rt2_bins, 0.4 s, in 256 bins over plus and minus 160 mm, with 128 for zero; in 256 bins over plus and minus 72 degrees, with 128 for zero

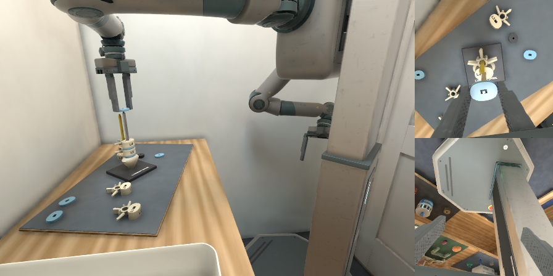R 45 -220 767, -10 52 -85, -99 0 12, 128. L 519 478 1068, -1 0 -100, 22 -98 0, 46. Base. Camera -235 793 1192, 68 -67 -31, -71 -71 -2

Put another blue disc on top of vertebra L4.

0 128 128 128 128 128 128 0 128 128 121 128 128 128 184 128 128 128
